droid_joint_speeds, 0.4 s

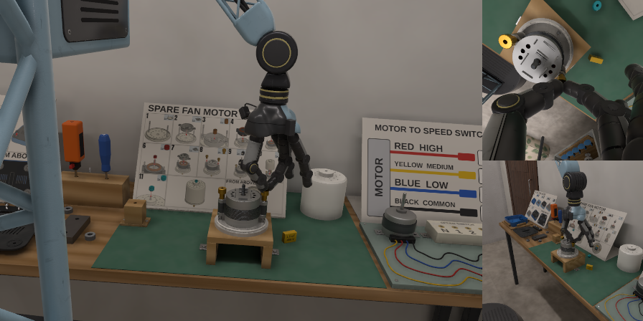R joints -7 70 -44 111 -97 -41 137, 567 -282 956, -1 -1 -100, 65 -76 0, 0, tips 0 -11 173, 30 95 176, 0 9 176, -30 95 177. Torso joints 795. Base. Camera -286 -278 1285, 95 6 -32, 9 -99 6

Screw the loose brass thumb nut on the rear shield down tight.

[0.14, -0.13, 0.18, 0.00, -0.20, 0.16, -0.87, 0.95, 0.000, -0.021, 0.009, 0.000, 0.061, -0.038, 0.000, 0.035, 0.014, 0.000, 0.063, -0.038, 0.001, 0.000, 0.000, 0.000]
